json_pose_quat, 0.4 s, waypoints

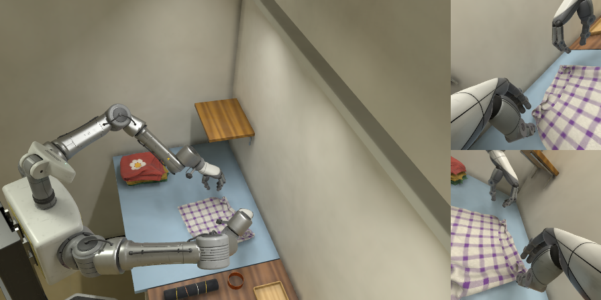R 729 -266 913, 7 4 -100, 83 55 8, 30, tips 15 28 135, 25 74 135, 6 74 135, -11 74 131. L 776 -14 914, 7 -4 -100, -80 59 -8, 29, tips 15 -28 134, 25 -73 135, 7 -73 135, -11 -74 131. Base. Camera -132 -1042 2435, 50 54 -68, 77 -63 7
{"right": {"position": [0.729, -0.266, 0.913], "rotation": [0.022, 0.473, 0.880, 0.034], "gripper": 0.030, "thumb": [0.015, 0.028, 0.135], "index": [0.025, 0.074, 0.135], "middle": [0.006, 0.074, 0.135], "ring": [-0.011, 0.074, 0.131]}, "left": {"position": [0.776, -0.014, 0.914], "rotation": [0.023, -0.450, 0.892, -0.034], "gripper": 0.029, "thumb": [0.015, -0.028, 0.134], "index": [0.025, -0.073, 0.135], "middle": [0.007, -0.073, 0.135], "ring": [-0.011, -0.074, 0.131]}, "base": [0.000, 0.000, 0.000]}

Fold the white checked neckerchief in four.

{"right": {"position": [0.566, -0.254, 0.909], "rotation": [0.003, 0.470, 0.883, 0.002], "middle": [0.006, 0.073, 0.135]}, "left": {"position": [0.646, 0.081, 0.911], "rotation": [0.000, -0.330, 0.944, -0.005], "thumb": [0.014, -0.028, 0.134]}}
